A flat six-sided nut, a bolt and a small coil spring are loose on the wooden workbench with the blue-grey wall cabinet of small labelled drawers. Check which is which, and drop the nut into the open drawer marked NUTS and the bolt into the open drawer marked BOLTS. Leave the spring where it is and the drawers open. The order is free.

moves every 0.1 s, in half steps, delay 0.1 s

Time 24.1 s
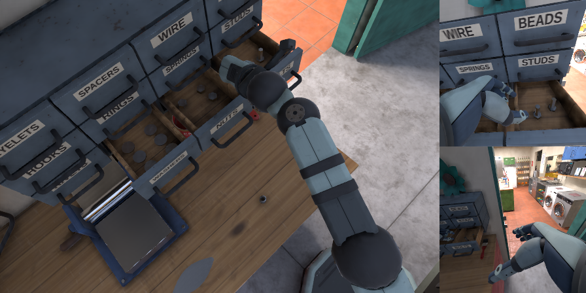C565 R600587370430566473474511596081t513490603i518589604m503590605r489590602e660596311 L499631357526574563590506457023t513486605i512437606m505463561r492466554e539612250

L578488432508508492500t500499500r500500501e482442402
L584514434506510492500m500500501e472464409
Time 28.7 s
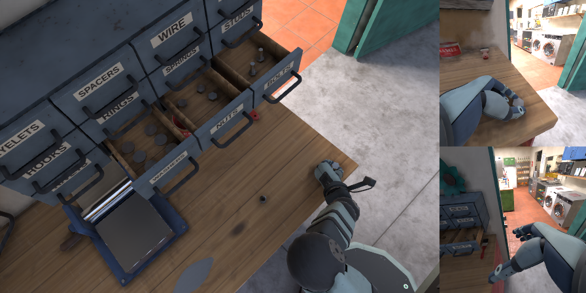C565 R600587370429566473474511596081t513490603i518589604m503590605r489590602e660596311 L563717329551569551570500429009t513477605i513448606m505463562r492466555e524632254

Lt500493498i500506498r500500497
Lt500496499i500504499m500500497
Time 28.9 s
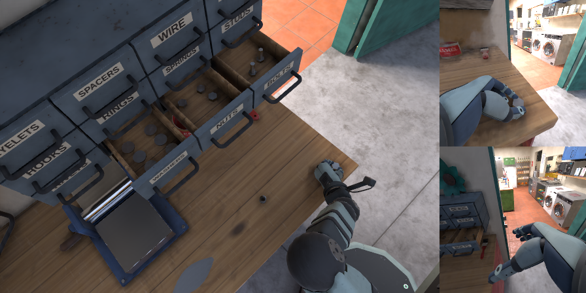C565 R600587370429566473474511596081t513490603i518589604m503590605r489590602e660596311 L563717329551569551570500429008t513477605i513448605m505463560r492466553e524632254

Lm500500497r500500498
Lt500495499r500499498
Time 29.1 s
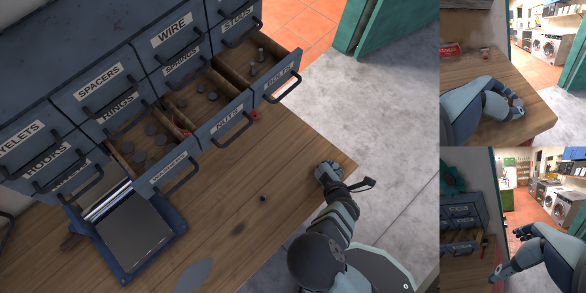C565 R600587370429566473474511596081t513490603i518589604m503590605r489590602e660596311 L563717329551569551570500429009t513477605i513448605m505463558r492466552e524632254

L499496497
L495484498499496502500
L487468499499494502500
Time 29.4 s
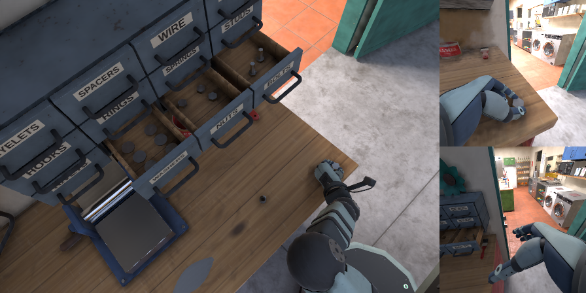C565 R600587370429566473474511596081t513490603i518589604m503590605r489590602e660596311 L563717329551569551570500429009t513477605i513448606m505463557r492465551e524631254

L477452498501494503500
L463438499501496503500
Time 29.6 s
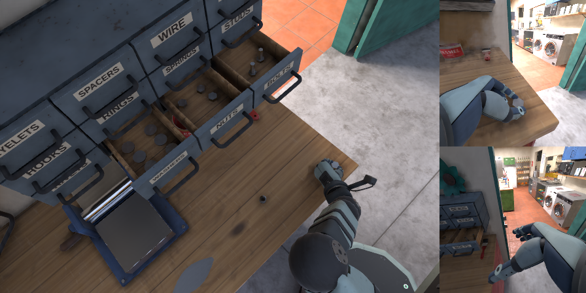C565 R600587370430566473474511596081t513490603i518589604m503590605r489590602e660596311 L562713329549570552572500431009t513477605i513448606m505463557r492465551e525627251

L452426500501498503500
L445418502501498503500
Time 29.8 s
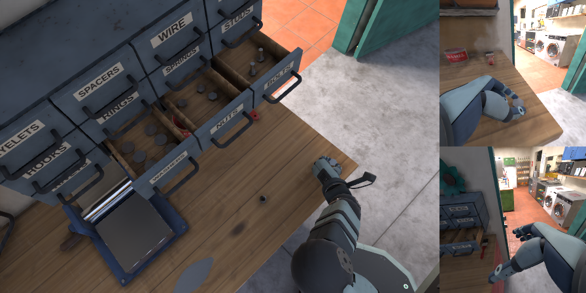C565 R600587370429566473474511596081t513490603i518589604m503590605r489590602e660596311 L557706329548570553573501432009t513477605i513448606m505463557r492465551e524622246

L441412500503498503500
L441410500
